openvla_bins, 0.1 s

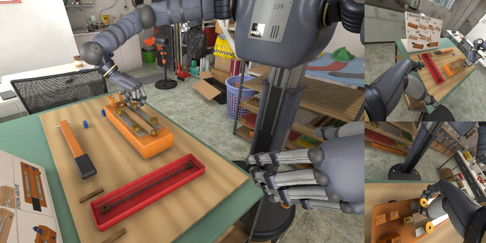R -183 -69 752, 3 84 54, 100 -2 -3, 22, tips 15 27 125, 24 64 125, 7 64 126, -10 40 66, -21 39 60. L 153 37 278, -17 5 98, 92 -36 18, 96, tips 15 12 123, 21 -106 124, 4 -106 125, -13 -107 122, -28 -104 102. Base. Camera 441, -3 -84 -54

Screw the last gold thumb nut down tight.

128 128 127 129 143 138 14 128 131 127 128 127 128 128 127 128 128 128 127 128 128 126 128 128 128 128 128 128 255 128 128 128 128 128 128 128 128 128 128 128 128 128 128 128 128 128 128
